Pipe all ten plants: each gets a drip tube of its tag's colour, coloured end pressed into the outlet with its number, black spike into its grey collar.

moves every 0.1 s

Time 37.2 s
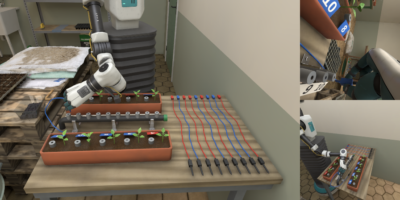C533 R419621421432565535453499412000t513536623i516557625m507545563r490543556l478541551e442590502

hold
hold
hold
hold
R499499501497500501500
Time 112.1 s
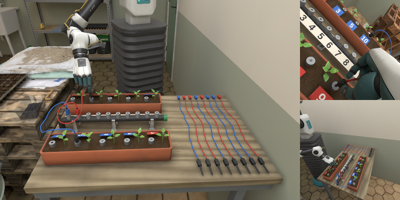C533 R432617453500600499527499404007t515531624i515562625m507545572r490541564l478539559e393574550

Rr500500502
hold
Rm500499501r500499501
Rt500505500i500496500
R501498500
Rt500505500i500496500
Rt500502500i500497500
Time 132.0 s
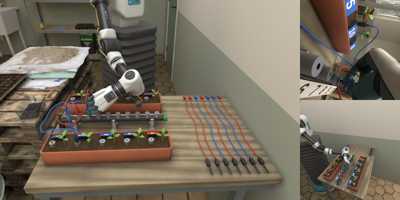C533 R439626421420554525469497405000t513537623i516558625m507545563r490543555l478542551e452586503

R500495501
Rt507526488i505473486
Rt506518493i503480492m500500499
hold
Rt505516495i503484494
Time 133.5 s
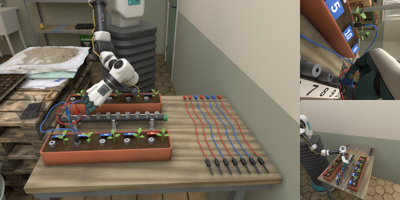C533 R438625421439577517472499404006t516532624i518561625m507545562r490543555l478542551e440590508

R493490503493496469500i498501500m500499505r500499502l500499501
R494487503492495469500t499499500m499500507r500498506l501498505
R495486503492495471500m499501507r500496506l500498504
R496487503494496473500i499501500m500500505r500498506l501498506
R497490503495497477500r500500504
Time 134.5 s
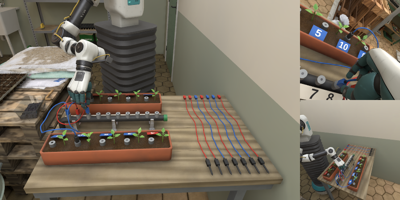C533 R436619422500600500482500402007t515531624i515563625m507544572r490541566l479539559e393577512

Rm500500501
Rm500499501
R500499500
hold
R501499500
hold
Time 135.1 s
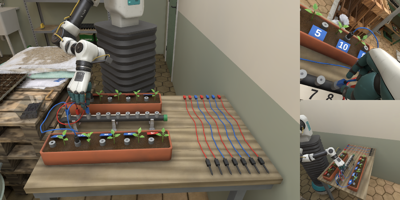C533 R436620422500600500482500402007t515531624i515563625m507543574r490540566l479539560e393577512

hold
Rt500504500i501495500
R500498500
Ri501495500
R500498500t500503500i500496500
R500499500t500499500i500499500
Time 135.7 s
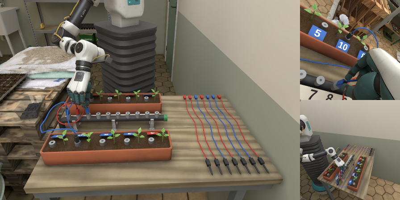C533 R436619421500600500482500402000t515536624i516557626m507543574r490540566l479539560e393577511

R501500500t500507498i501491497m500500499r500500499l500501499
R501501501t500502500i500499500m499500500r499500500l500501500
R501503501t501510497i502489496m500500499r500500499l500500499
R501505502t502521491i504479490m500500497r500500497l500500498
R502508502500500500500t503529486i506470484l501500497
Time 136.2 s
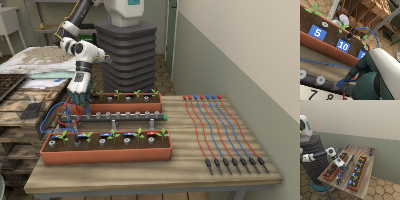C533 R436620421500600500482500402000t516538623i517554625m506543573r490540565l478539558e393578512

R501511503t503528487i506472485m500500497r500500497
R500513503m500500497r500500497l501501498
R499516504t502525488i505474486m500500497l501501498
R499519504t502522491i504478489m500500497r500500497l500500498
R499519503t502518493i504481492m500500497l500500498
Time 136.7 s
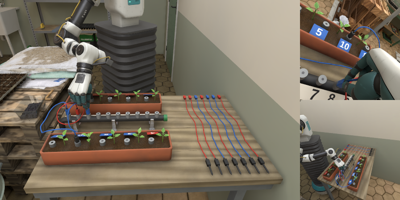C533 R436622422500600498482498402000t516539623i517553625m506544568r490540560l479540555e394579513

R500517504t501516494i503483493m500500497r500501497l500500498
R499518503t501514495i503485494m500500497l500501498
Rt501513496i503487495r500501498l500501498
Rt500511497i502489496m500501498r500501498
R500518504l500501499
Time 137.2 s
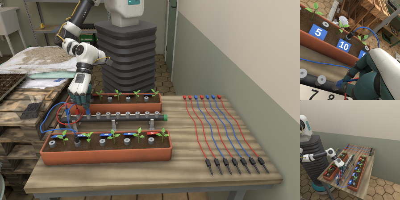C533 R436622421500600497482497402000t517538624i518552625m506544564r490541557l478541552e395579513

Rt499512496i500488495r499501499
Rt500511496i501489495r499501499
Rt500510497i501490496
R499517504t500507498i501494498m500500501r500500501l500500501
R499515504t500499500i500502500m500500502
R499513503502501500500t499493501i499509501m500499506r500498506l501498504
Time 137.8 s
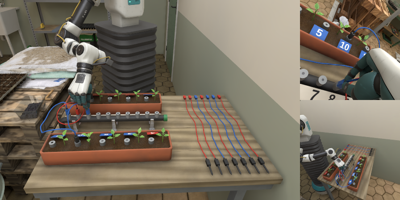C533 R437622422500600497482497402000t516538624i517553625m507545564r490542557l478542552e395579513

R498509502t499492501i498511501m500499510l501497507
R499503502501501501500t499492501i498513502r500499504l501498506
R499496501500500501500t500494500i498515502r500500502
R501484500t500498500m500500502r500500502l500500502
R502475500499499501500t500501500i499500500r500500502
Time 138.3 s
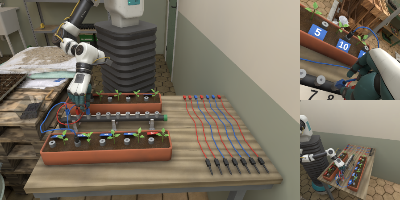C533 R436620421499600497482497402012t515528624i515567625m507544574r490540563l479539559e392577513

R505471500500498502500i500497500r500500502
R509469498500496501500r500500502
R518474494501494498500r500500502
R527480491501493494500
R536489488501492489500
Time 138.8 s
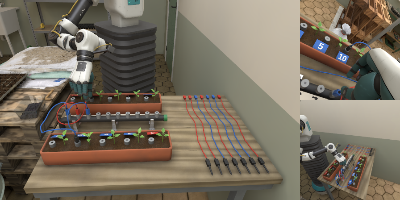C533 R442608419502600498490498401009t515530624i515564625m507543574r490540566l478539559e393574507

R541496487501492486500
R545499486501491483500
R546499486500491482500
R545501486499492483500
R542503486499492484500
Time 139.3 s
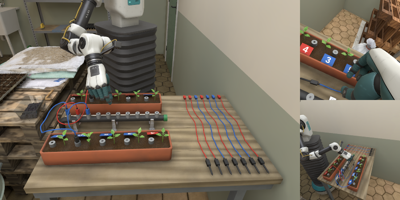C533 R466607412530595502505500400009t515530624i515564625m507543574r490540566l478539559e408580503

R535511488500494487500
R527521491501495489500
R517534495503497492500
R508542498503498495500
R503545500503500498500
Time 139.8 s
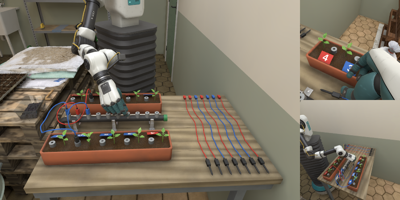C533 R479620408546589508514502401009t515530624i515564625m507543574r490540566l478539559e420584502

R501541500503500499500
R501533500502500499500
R500526501
R500518502
R500510502
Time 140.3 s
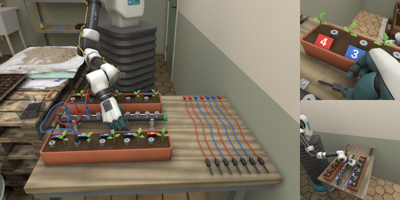C533 R479636407547587510514504401008t515530624i515564625m507543573r490540566l478539559e426586503

R500508502
Rm499501501
hold
hold
R503500500500499501500m500502502
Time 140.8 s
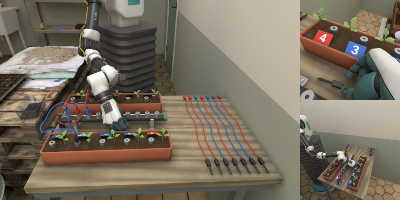C533 R479639408547588510513505401008t515530625i515564625m506542573r490540566l478539559e426586503

R506503500500498501500
R509508501501497502500
R511510501501497502500
R510511501501498502500
R508509500m499502502
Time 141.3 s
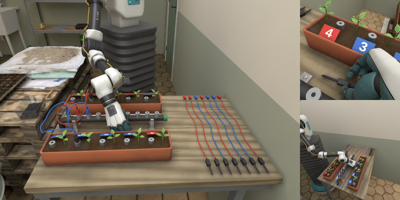C533 R482644409544589511516505401009t515530625i515564625m506543574r490540566l478539559e431587503

R506507499
R504504499
R502501498
Rm500501501
hold
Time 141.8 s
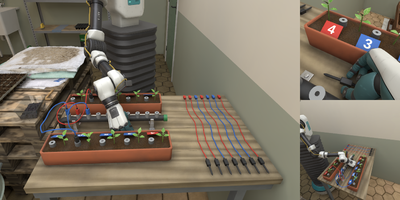C533 R484646409544589510515504401009t515530625i515564625m506544575r490540566l478539559e433587503

hold
Rt500505500i500496500m501500500
hold
Rt500505500i500496500m500499499
Rt500505500i500495500
Rt500501500i500499500
R501499499t501513496i502488496m500500499r500500499l501500499
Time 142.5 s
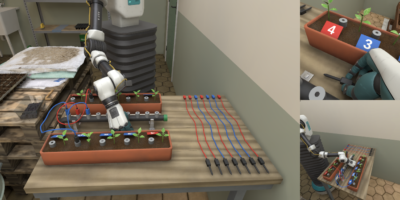C533 R484646409544589510515504401002t515535625i515560626m506543573r490540566l478539559e433587503

Rt503525489i505477489m500500498r500500497l501500497
Rt504533484i506469484m500500497
Ri506470484m500500497r500500497
Ri506470484m500500497r500500497l501501497
R501498499m500500497
